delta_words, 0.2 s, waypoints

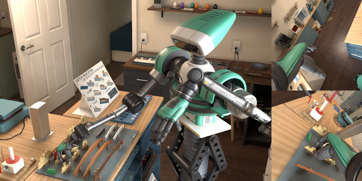R -371 1008 1318, 0 100 -1, -94 0 33, 3, tips 15 36 124, 24 54 125, 6 53 126, -10 40 65, -22 39 59. L 103 588 927, 1 100 0, 82 -1 57, 96, tips 15 12 123, 21 -106 124, 4 -106 125, -12 -107 122, -28 -104 102. Base. Camera 1074, 0 42 91, 100 1 0

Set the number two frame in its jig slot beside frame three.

R up 1 close 3t501512497i499496498m499494497r500500497l501500498 L right 0 B500500500
